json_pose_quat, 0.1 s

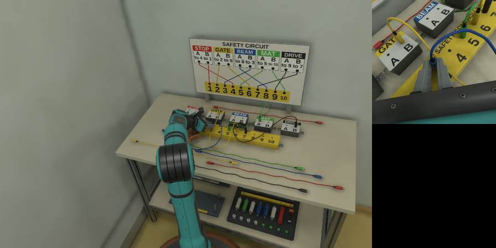R 674 129 65, 61 -51 -60, -64 -77 0, 12. Base. Camera -440 -353 1150, 66 38 -66, 39 -91 -14
{"arm": {"position": [0.674, 0.129, 0.065], "rotation": [0.151, 0.841, -0.305, 0.420], "gripper": 0.012}, "base": [0.000, 0.000, 0.000]}

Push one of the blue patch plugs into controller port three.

{"arm": {"position": [0.674, 0.128, 0.059], "rotation": [0.150, 0.846, -0.306, 0.411], "gripper": 0.000}}
